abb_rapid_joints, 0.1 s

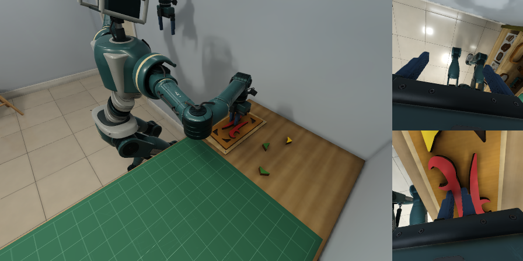R joints 84 106 -83 122 -89 90 15, 283 -476 36, 3 -2 -100, 1 -100 2, 16. L joints 143 40 -114 99 131 -98 54, 394 185 270, 0 0 -100, 0 -100 0, 110. Torso joints 254. Base. Camera -291 -803 578, 50 51 -70, 73 -68 4
T_ROB_R: MoveAbsJ [84.3,106.3,-82.6,121.6,-89.1,89.6,15.0], vmax, fine, tool0;
T_ROB_R: g_MoveTo 16.3;
T_ROB_L: MoveAbsJ [143.4,39.8,-113.5,99.1,130.7,-97.6,53.5], vmax, fine, tool0;
T_ROB_L: g_MoveTo 110.0;
Set_torso [254.1];
Set_base [0.0,0.0,0.0];

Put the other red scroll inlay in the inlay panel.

T_ROB_R: MoveAbsJ [83.8,105.3,-82.8,120.6,-88.8,90.3,15.0], vmax, fine, tool0;
T_ROB_R: g_MoveTo 13.3;
Set_base [0.0,-0.1,0.0];
